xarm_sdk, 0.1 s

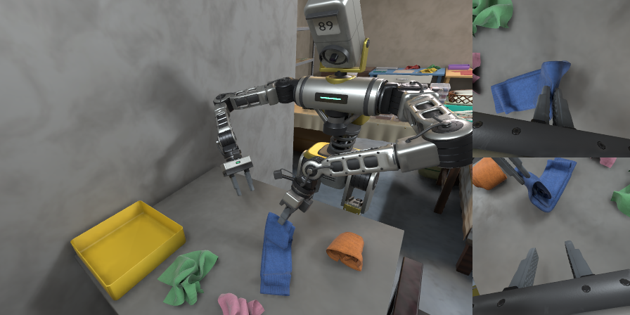R 423 -163 130, 19 54 -82, 94 -33 0, 45. L 451 21 106, 27 -33 -90, -96 -8 -26, 7. Base. Camera 943 330 637, -63 -63 -45, -68 73 -8
right.set_servo_cartesian([423.3, -162.9, 129.6, 180.0, -35.0, 70.5])
right.set_gripper_position(344)
left.set_servo_cartesian([451.1, 20.6, 105.7, -163.7, -19.5, -91.1])
left.set_gripper_position(51)
base.move(0.0, 0.0, 0.0)

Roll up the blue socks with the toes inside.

right.set_servo_cartesian([434.1, -157.2, 129.7, 179.9, -33.9, 74.5])
right.set_gripper_position(384)
left.set_servo_cartesian([437.1, 17.0, 103.6, -162.2, -19.4, -93.6])
left.set_gripper_position(40)
